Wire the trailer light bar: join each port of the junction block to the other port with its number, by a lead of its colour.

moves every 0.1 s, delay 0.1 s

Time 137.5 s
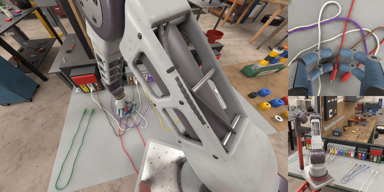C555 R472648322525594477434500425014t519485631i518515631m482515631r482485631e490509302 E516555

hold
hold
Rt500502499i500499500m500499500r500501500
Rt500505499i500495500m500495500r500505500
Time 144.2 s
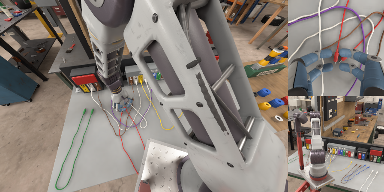C555 R467641327519597484433501426014t518485630i518515631m482515631r482485631e493503299 E516555

R508517490496496496500
R503518495
R501516499499499499500
R501512500
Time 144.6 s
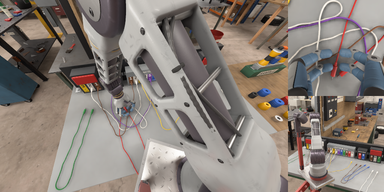C555 R471647323524595480436500423014t518485630i518515631m482515631r482485631e489508301 E516555

R500509501
R500505500
hold
hold
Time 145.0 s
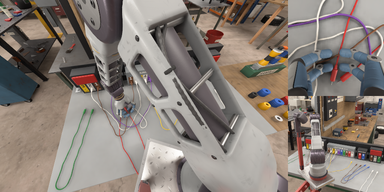C555 R471650323524595481437500423014t518485630i518515631m482515630r482485630e489509302 E516555

hold
Rt500502500i500498500m500500501r500500501
Rt500506500i500495500m500496501r500504501
hold
Ri500495500m500496501r500504501
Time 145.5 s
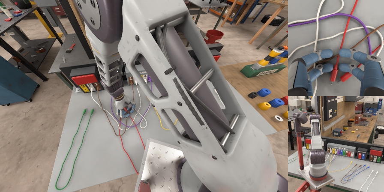C555 R471650323524595481437500423010t518487630i518513631m482514629r482486629e489509302 E516555

Rt500503500i500495500m500496501r500504501
Rt500503501i500495500m500501501r500499501
Ri500495500r500498501
Rt500504500i500495500
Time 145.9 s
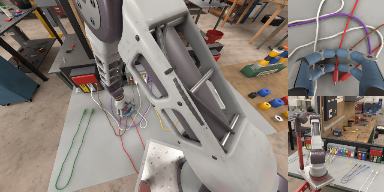C555 R471650323524595481437500423000t518492630i518507631m482511630r482489630e489509302 E516555

Rt500505499i500494499
Rt500505499i500494499
Rt500506499
Rt500502498i500495497m500499501r500501501
Rt500507494i500488491m500493497r500507497
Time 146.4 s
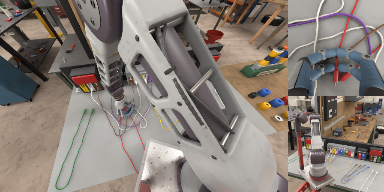C555 R471650323524595481437500423000t518495633i518506633m482511629r482489629e489509302 E516555

Rt500512490i500481485m500486492r500514492
Rt500515488i500477482m500482489r500518489
hold
R500500500
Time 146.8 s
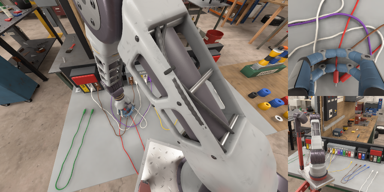C555 R471650323524595481437500423000t518495631i518505632m482508628r482492628e489509302 E516555

R499496502
R496491504
R490490509500503500500
R484493514500507500500
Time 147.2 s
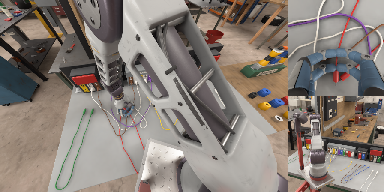C555 R470648324524595480436500423000t518495631i518505632m482508628r482492628e489508301 E516555

R478497521500510500500
R475499524500512500500
R475501524500511500500
R478503521500510500500
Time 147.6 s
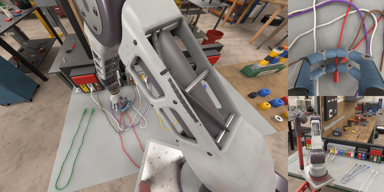C555 R461646332521595477426500433000t518495631i518505632m482508628r482492628e487514305 E516555

R483506516500508500500
R489508510500505500500
R494506505
R498503502
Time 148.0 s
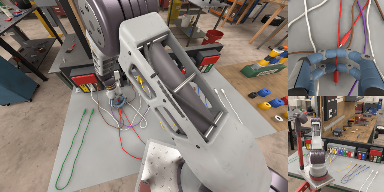C555 R455648337519595475420500440000t518495631i518505632m482508628r482492628e486519308 E516555

hold
hold
hold
Rt501512491i500480485m500486492r500514492
